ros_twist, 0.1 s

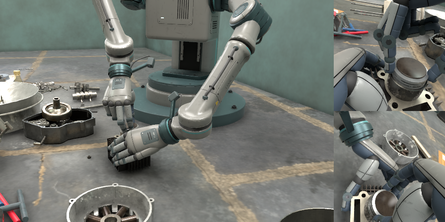R 554 55 113, -8 12 -99, 93 36 -3, 42, tips 16 16 122, 24 72 123, 6 73 122, -8 29 65, -17 31 56. L 566 62 56, -46 -60 -65, -79 62 -1, 93, tips 18 13 121, 21 -103 119, 4 -98 124, -12 -98 120, -28 -103 97. Camera 1218 459 420, -87 -38 -32, -41 91 2

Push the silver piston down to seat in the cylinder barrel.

right_twist: {linear: {x: -0.004, y: -0.004, z: -0.003}, angular: {x: 0.00, y: -0.22, z: -0.01}}
right_gripper: {position: 0.026}
right_thumb: {thumb_x: 0.000, thumb_y: 0.000, thumb_z: 0.000}
right_index: {index_x: 0.000, index_y: 0.000, index_z: 0.000}
right_middle: {middle_x: 0.000, middle_y: 0.000, middle_z: 0.000}
right_ring: {ring_x: 0.000, ring_y: 0.000, ring_z: 0.000}
right_little: {little_x: 0.000, little_y: 0.000, little_z: 0.000}
left_twist: {linear: {x: 0.000, y: 0.000, z: 0.000}, angular: {x: 0.00, y: 0.00, z: 0.00}}
left_gripper: {position: 0.084}
left_thumb: {thumb_x: 0.000, thumb_y: 0.000, thumb_z: 0.000}
left_index: {index_x: 0.000, index_y: 0.000, index_z: 0.000}
left_middle: {middle_x: 0.000, middle_y: 0.000, middle_z: 0.000}
left_ring: {ring_x: 0.000, ring_y: 0.000, ring_z: 0.000}
left_little: {little_x: 0.000, little_y: 0.000, little_z: 0.000}
